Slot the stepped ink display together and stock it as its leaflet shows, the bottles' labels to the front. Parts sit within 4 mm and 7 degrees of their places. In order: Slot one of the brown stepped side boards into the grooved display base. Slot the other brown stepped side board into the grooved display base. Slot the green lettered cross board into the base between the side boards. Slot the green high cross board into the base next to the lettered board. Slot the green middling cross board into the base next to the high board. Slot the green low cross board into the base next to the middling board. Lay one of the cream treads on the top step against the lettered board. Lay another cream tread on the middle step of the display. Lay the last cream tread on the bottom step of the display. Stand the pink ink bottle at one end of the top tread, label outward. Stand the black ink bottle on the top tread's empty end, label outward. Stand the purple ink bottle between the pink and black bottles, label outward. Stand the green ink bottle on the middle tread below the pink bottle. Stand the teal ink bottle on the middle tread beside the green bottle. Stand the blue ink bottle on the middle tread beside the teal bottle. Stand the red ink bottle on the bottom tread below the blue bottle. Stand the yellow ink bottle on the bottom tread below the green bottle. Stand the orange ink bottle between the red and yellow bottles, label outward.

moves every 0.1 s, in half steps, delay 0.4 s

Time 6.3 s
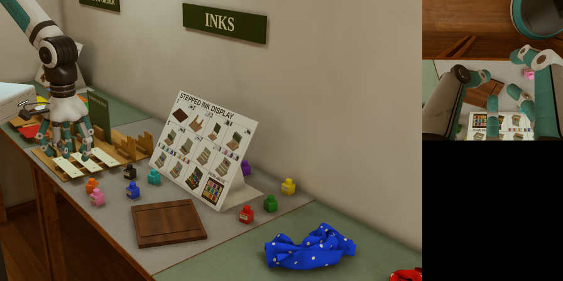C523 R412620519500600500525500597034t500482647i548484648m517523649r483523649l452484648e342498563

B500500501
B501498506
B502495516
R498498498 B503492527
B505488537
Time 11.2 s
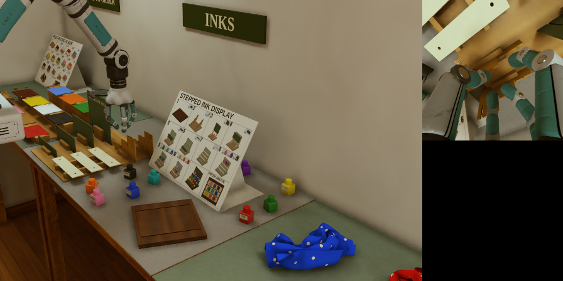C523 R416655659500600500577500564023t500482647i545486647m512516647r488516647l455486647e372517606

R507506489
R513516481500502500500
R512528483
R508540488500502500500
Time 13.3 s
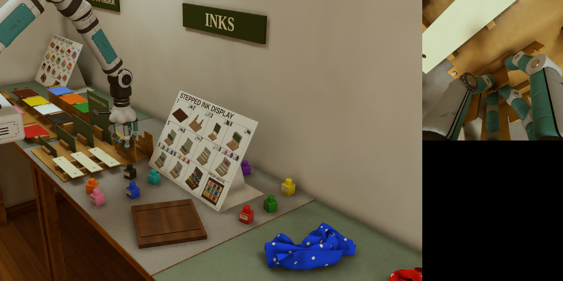C523 R418672656500600500578500562009t500491647i539488648m508511647r492511647l461488648e379526611

Rt500505497i491503499l508503499
Rt500505497i491503498l508504499
Ri492504497m491492493r509492493l507505498
R500496497t500505497i497503499m490491492r510491492l504504499
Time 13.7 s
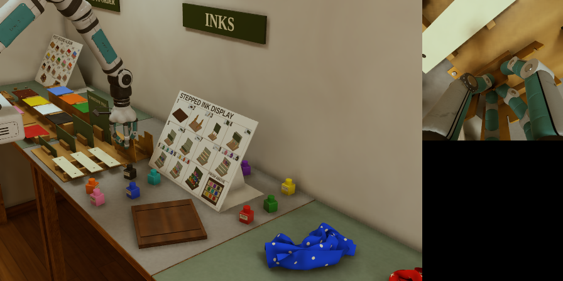C523 R418672656500600500578500562002t500491647i529491648m506507646r494507646l471490649e379526611

R500490497i500503500m490492492r510492492l501504500
R500482497t500504498i502503500m489492492r511492492l499503500
R499472498
R499464498t500500501m496495497r504495497
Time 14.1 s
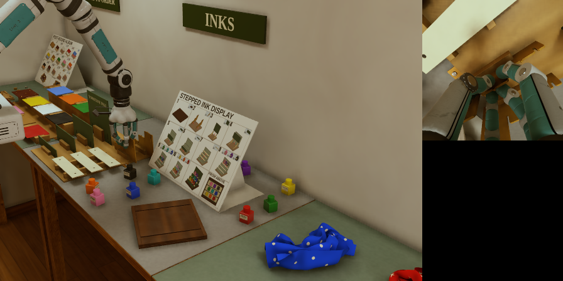C523 R418672656500600500578500562002t500492647i522491648m506507646r494507646l477491649e379526611

R500468497
R500476497t500502500
R500488497t500503498i500503499m492492493r508492494l501503499
Rt500504497m490491492r510491492
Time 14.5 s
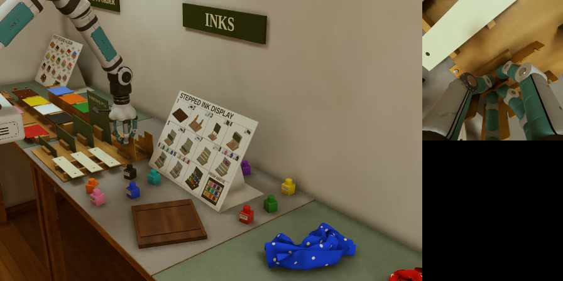C523 R418669656500600500578500562001t500492647i522491648m506507646r494507646l477491649e378524610

Rt500504496m489492492
Rt500501499m495496497r506494495
R500496497t500502499r505496496
R508494488499500498500t500503500r504496497
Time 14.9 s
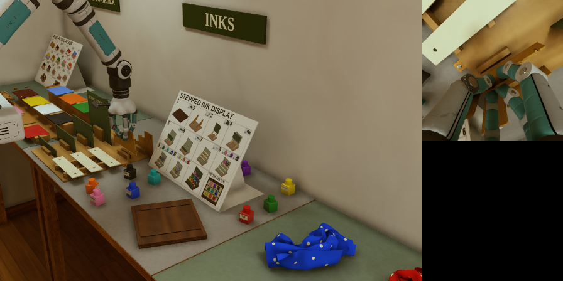C523 R418664656500600500578500562002t500491648i522491648m506507646r494507646l477491649e376521608

R520494474499498498500t500505499r507493495
R536490450499494498500t500506498m492493494r506494495
R551486433499492498500t500506497m490492492r509491492
R559484421497492497500
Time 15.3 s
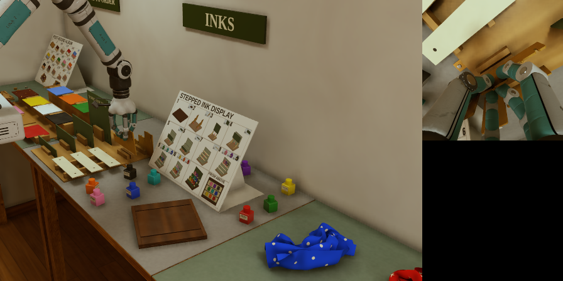C523 R418664656500600500578500562002t500490647i522491647m506506646r494506646l477491649e376521608

R564482417497492497500
R565480416497490497500
R566482413496490495500t500500498m496496497r507493494
R563484413496488495500t500501497r509492493
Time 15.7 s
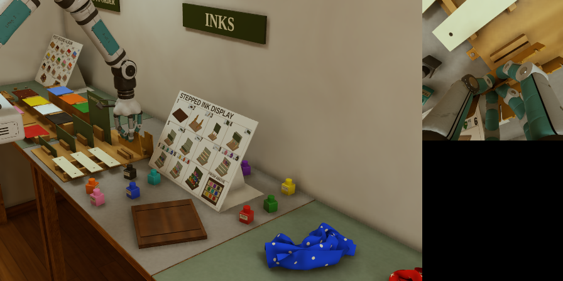C523 R426662647501600499576500565001t500492648i522491647m506506646r494506646l477491649e379519603

R560482412497486497500t500501496m495496497r510492492
R556482408496480498500t500503497r511492492
R548482404495472497500t500505498r509492493
R540482400495462497500t500508499r505494496
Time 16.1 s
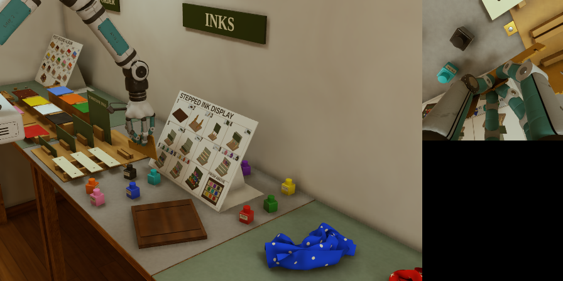C523 R441658629503600497571499570001t500491647i522491647m506506646r494506646l477491649e384517594

R533482398493456498500
R527482398493452498500t500501501m493495496r505494496
R523482396493448501500m490492493r508490492
R522482394493446501500t500500499m490492492
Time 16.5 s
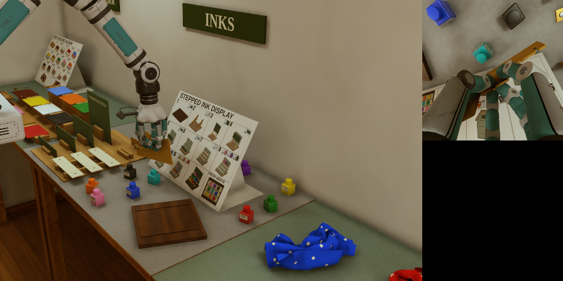C523 R453655609506600496559500581002t500491645i523491647m507506646r495506645l478491648e388516584

R523484396492446499500m492493494
R522498397492448499500t500502497m494495496r506494495
R520518404491450502500t500503496m495496496r505495496
R515546426493462501500
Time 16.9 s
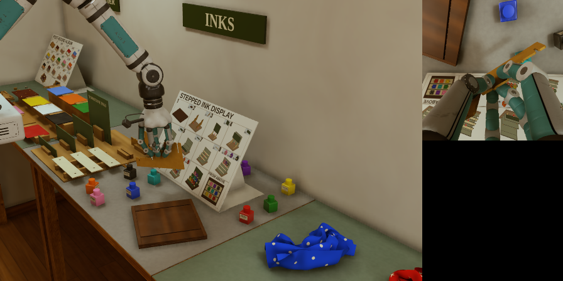C523 R459652590508599494532503595002t500492647i523492647m507507646r494507646l477492648e389513573

R510564453494476499500t500502501m495496497r506495496
R502560477497488500500t500506500r509492493
R499540493t500510498r510491492
R497518497t500509498r509491492
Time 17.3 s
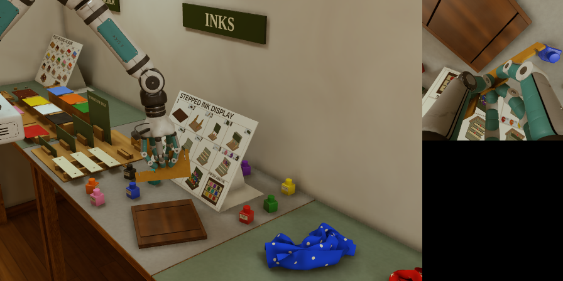C523 R465651565510599492488509599002t500490646i522491647m506506646r494506646l477491648e391514564

R497504500499500498500
R497498500t500506495m490491492
hold
hold
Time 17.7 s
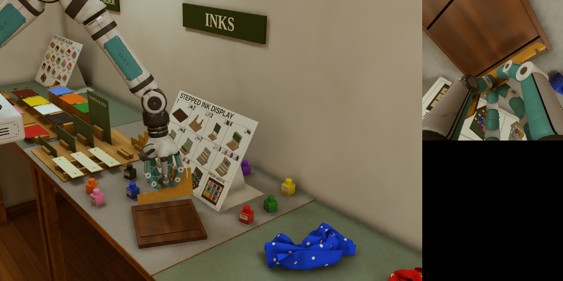C523 R467663558511599492477511597002t500492647i523491647m507507646r495507646l477491648e398521561

hold
R498498501t500499500r507491494
Rr508490493
R498498501t500499499
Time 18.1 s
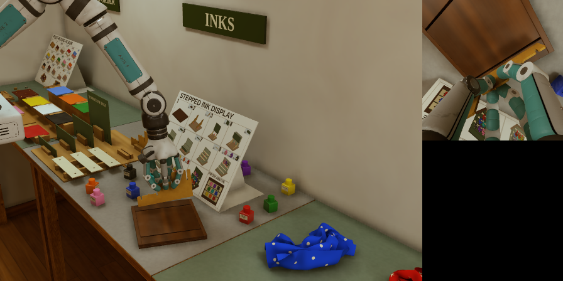C523 R467664558511599491477511597001t500493648i523492647m507507646r495507646l477492648e398521561

Rt500502498r506494495
Rt500504497r505496496
Rt500505498r504496497
R497502500
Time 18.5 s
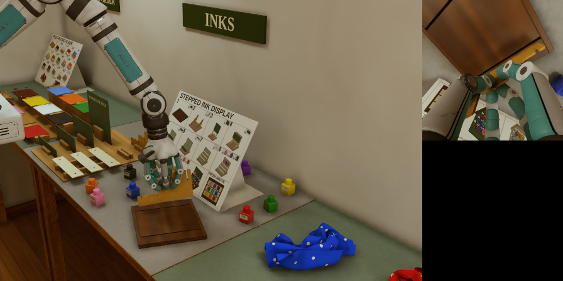C523 R467664558511599491477511597002t500490647i522491647m506506646r494506646l477491648e398521561

R496510501500498500500
R497516503
R498514501t500502500
R500510500
R499504498t500503499
R497502497t500504498
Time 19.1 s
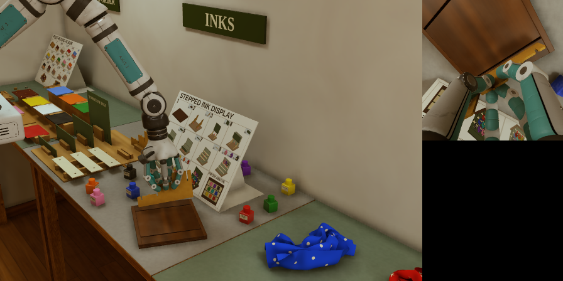C523 R467666558511599491476511596002t500491647i522491647m506506646r494506646l477491648e399522562

R496500498t500505497
R495500497
R495500497
R495500497t500501499
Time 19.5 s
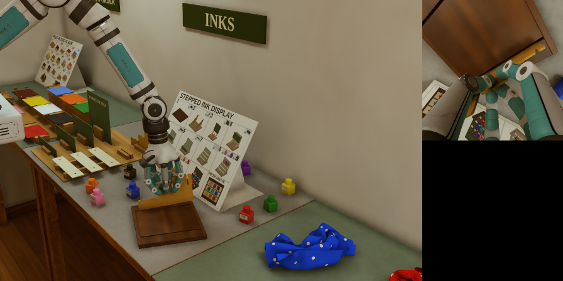C523 R467668559511599491476511596002t500491648i522491647m506506646r494506646l477491649e400523562

R495500497
R495498497t500502498
R495498497t500503498
R495500497t500504498
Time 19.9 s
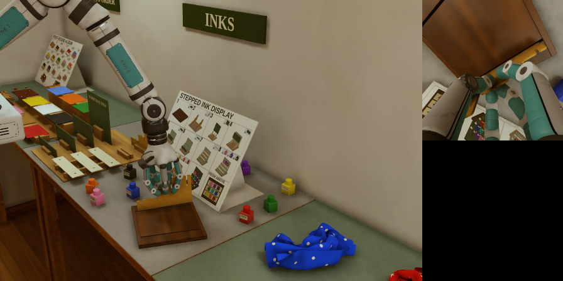C523 R466669558511599491476511596001t500492647i522491647m506506646r494507646l477491649e400523561

R493502498t500505498
R494502499500500503500
R496502501
R496502501500500503500t500501500r507493494
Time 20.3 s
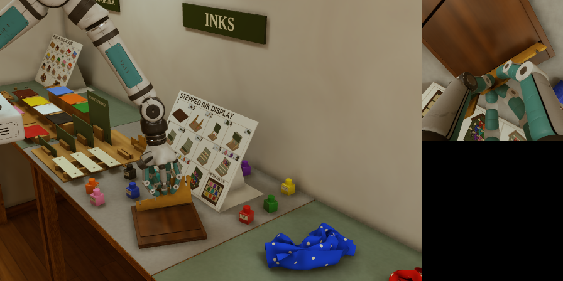C523 R465669558511599491476511596002t500491647i522491647m506506646r494506646l477491649e400523561

R497504500498500504500t500502499r510492492
R500504500498500504500r509492493
R502506499499500506500t500504498r506495496
R502504499499500506500t500505497r505495496
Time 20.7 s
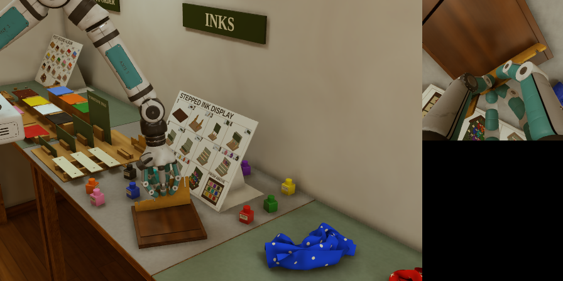C523 R465670558510599491476511596002t500491647i522491647m506506646r494506646l477491649e401524561

R502504499498500504500
R501502502
Rt500501500r505496497
R500500500
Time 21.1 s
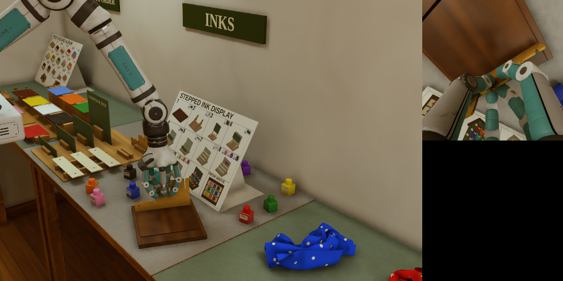C523 R465671558507599490475511596001t500491647i522491647m506506646r494506646l477491649e402525561

Rt500502499
Rt500504498
hold
Rt500505497
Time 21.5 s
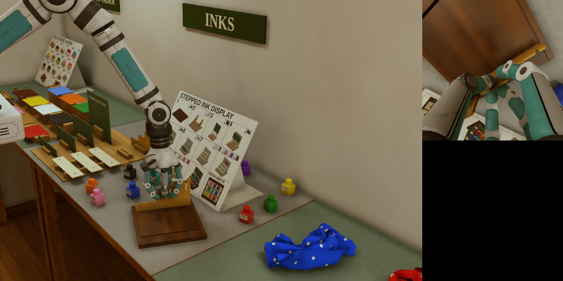C523 R465672558505599489475512596002t500491647i522491647m506506646r494507646l477491649e403527562

Rt500500498i506498499m500502501r500502500l494498499
Rt500498498m501504502
Rt500496499
Rt500496501i506498499m499501500r501500500l493498500
Rt500499501i508498500m499499499l492498500
Rt500501501i509498501l492498500
Rt500503501i510498501l492498500
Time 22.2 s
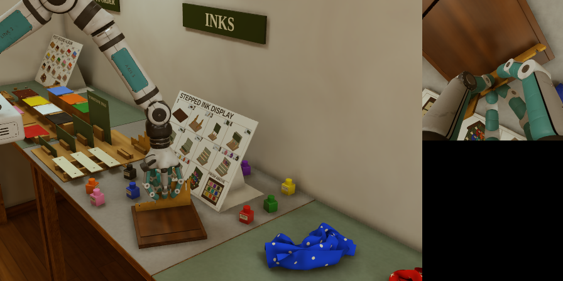C523 R466672558505599489475512596005t500490646i525490646m507508647r493508647l474490648e403527562

Ri510498501l492498500
Rt500501500i508498500l492498499
hold
hold
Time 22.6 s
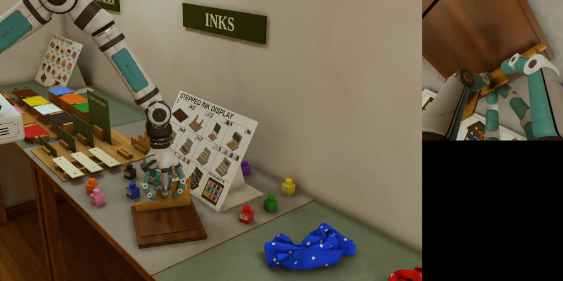C523 R466672558505599489475512596007t500487646i532488646m507509647r493509647l467488648e403527562

hold
hold
Rt500492499m503505500r497505500
hold
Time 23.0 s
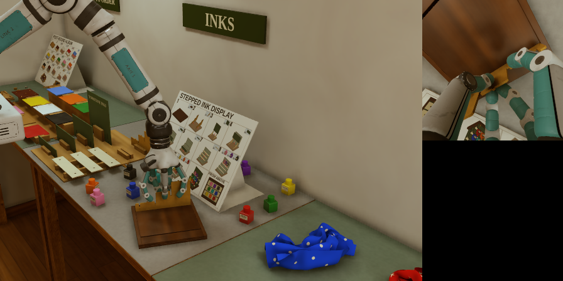C523 R466672558505599489475512596006t500490647i543485647m507509647r493508647l457485647e403527562

Rt500494500m503505500r497505500
Rm503505500r497505500
hold
hold
hold
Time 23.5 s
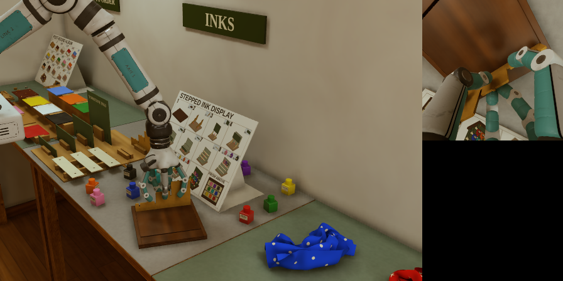C523 R466672558505599489475512596014t500484646i544485647m509512647r491511646l455485647e403527562

hold
hold
hold
hold
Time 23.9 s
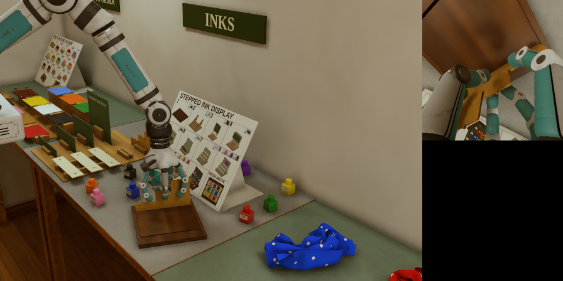C523 R466672558505599489475512596022t500482647i544485647m511516647r489515646l455485647e403527562

Rt500506500m496495500r504495500
hold
Rm496495500r504495500
Rm497495500r504495500
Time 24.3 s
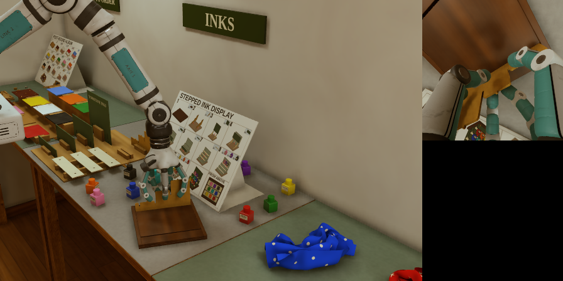C523 R466672558505599489475512596023t500482647i544485647m512516647r488516646l455485647e403527562

Rm497496500
hold
hold
Rm499499499
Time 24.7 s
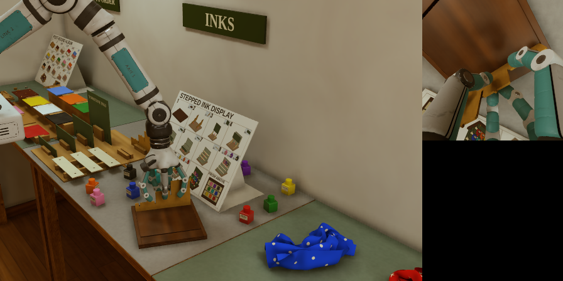C523 R466672558505599489475512596012t500487647i544485647m508512647r492512647l455485647e403527562

hold
hold
Rt500494500m503505501r497505501
hold
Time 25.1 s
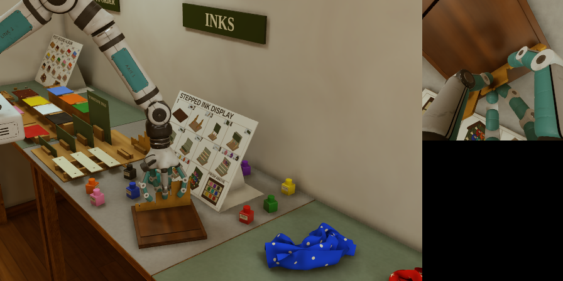C523 R466672558505599489475512596007t500488647i544485647m507509648r493509647l455485647e403527562

Rm503505500r497505500
Rm503505500r497505500
Rm503505500r497505500
Rm501503499r498503499
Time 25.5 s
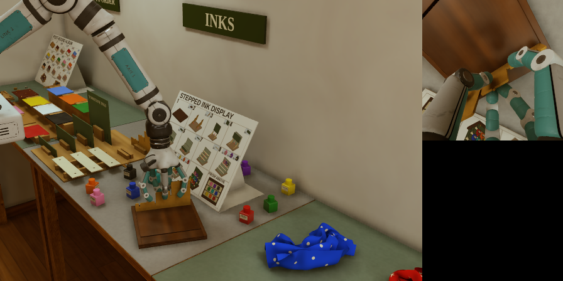C523 R466672558505599489475512596012t500485647i544485647m508511647r492510648l455485647e403527562

hold
hold
hold
hold
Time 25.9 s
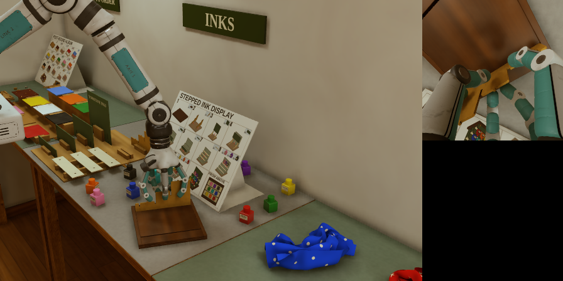C523 R466672558505599489475512596023t500482647i544485647m512516647r489516648l455485647e403527562

hold
hold
R497482500
R497466500
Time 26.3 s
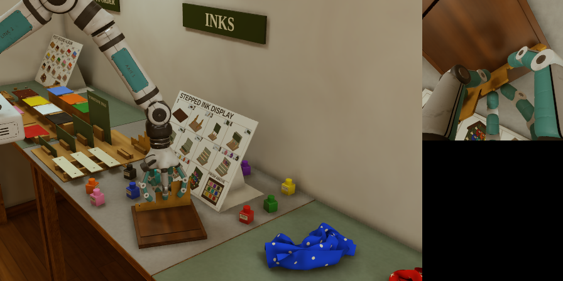C523 R466672558505599489475512596023t500482647i544485647m511517646r488517646l455485647e403527562

R497452500
R497446500
R497446500
R497450505501502502500
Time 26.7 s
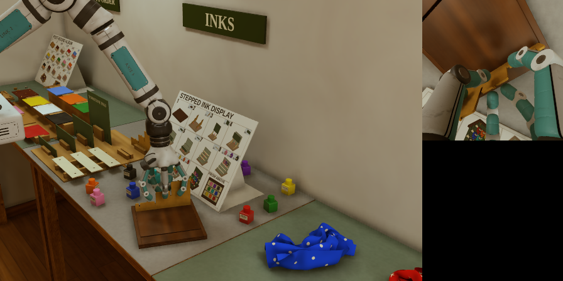C523 R466670558505599489475512596023t500482647i544485647m511517646r488517647l455485647e403526562

R494466518501506502500
R488482536502510499500
R481492559502518499500
R475492580504524499500
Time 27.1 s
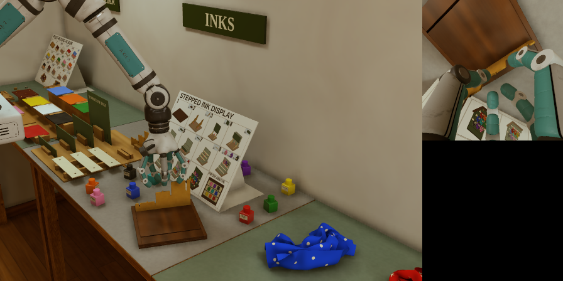C523 R465660558505599489475512596023t500482647i544485647m511517646r488517647l455485647e397520562

R470492597504528499500
R468492603504532499500
R466492607504532499500
R466492607504532499500
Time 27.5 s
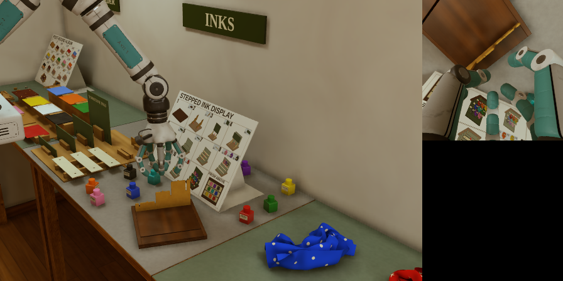C523 R463655568504599490486510598023t500482647i544485647m511517646r488517647l455485647e394516565

R468492606504532499500
R470492605504532499500
R468492606507534499500
R468492606507534499500
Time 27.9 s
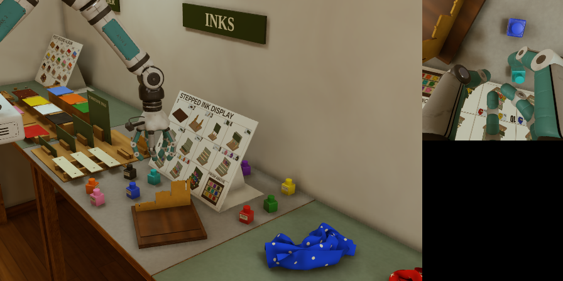C523 R456654591503600492509508599023t500482647i544485647m511517646r488517647l455485647e390515575

R470492605504532499500
R468492606506532501500
R468492606506532501500
R467492602504532502500
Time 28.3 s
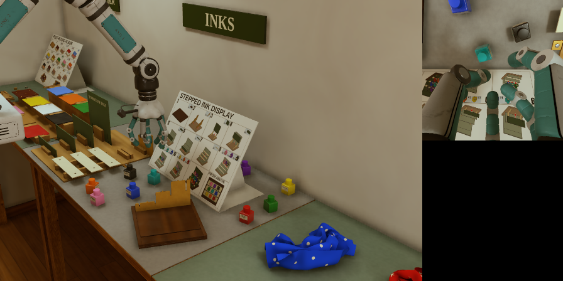C523 R449652615503600495534504594023t500482647i544485647m511517646r488517647l455485647e386515585

R471492594504530502500
R476492584504526499500
R479496572504522499500
R481498562504520502500
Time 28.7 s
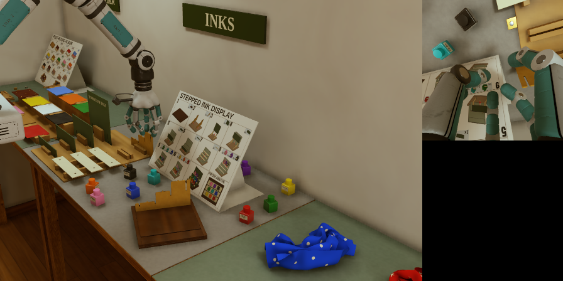C523 R442651638502600497555502583023t500482647i544485647m511517646r488517647l455485647e383517595

R483502558504518502500
R483508555503518500500
R486516540503514500500
R492520522
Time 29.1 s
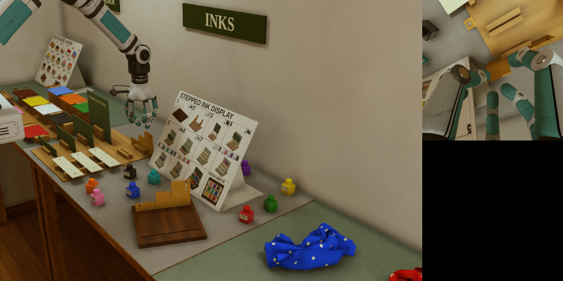C523 R436650657501600498570500571023t500482647i544485647m511517646r488517647l455485647e380520603

R498512507500502500500
R498502501500502500500
hold
R499498496
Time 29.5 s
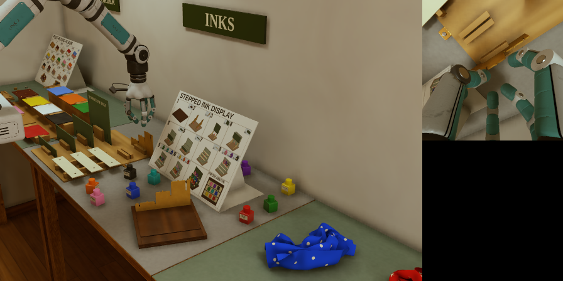C523 R433653667500600500578500563023t500482647i544485647m511517646r488517647l455485647e380524609

hold
hold
hold
R501498494
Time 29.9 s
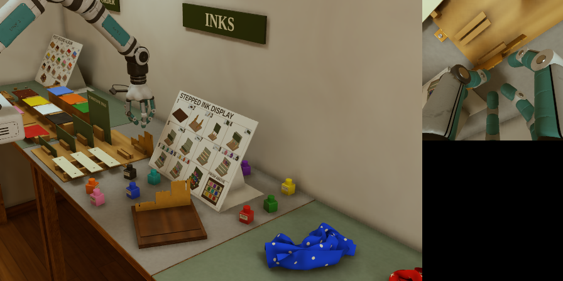C523 R433654668500600500578500562023t500482647i544485647m511517646r488517647l455485647e380526610

hold
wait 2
R500510497
R500524497
R500540497
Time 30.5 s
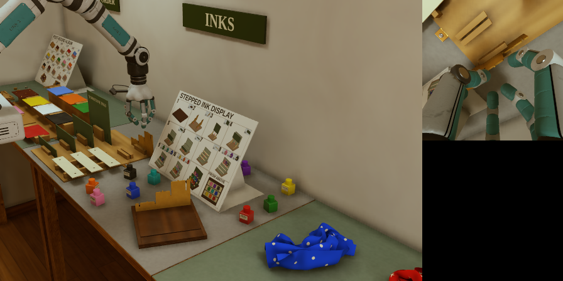C523 R433654668500600500578500562023t500482647i544485647m511517646r488517647l455485647e380526610

R500548497
R499550496
R499546498
R499538498
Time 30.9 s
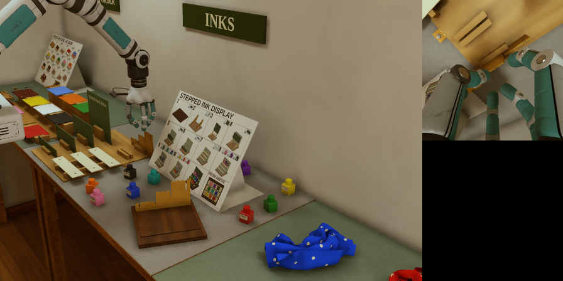C523 R433658668500600500578500562023t500482647i544485647m511517646r488517647l455485647e381527611

R500526497
R499512496
hold
hold
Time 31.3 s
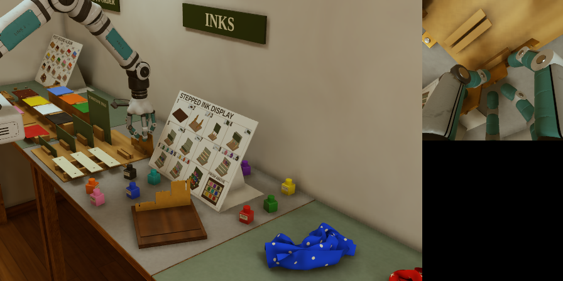C523 R433669668500600500578500562023t500482647i544485647m511517646r488517647l455485647e384533614

hold
Rt500509500i492503500m497495500r504495500l508503500
Ri495502502l505502502
Rt500508500i495502502m497495500r504495500l505502502
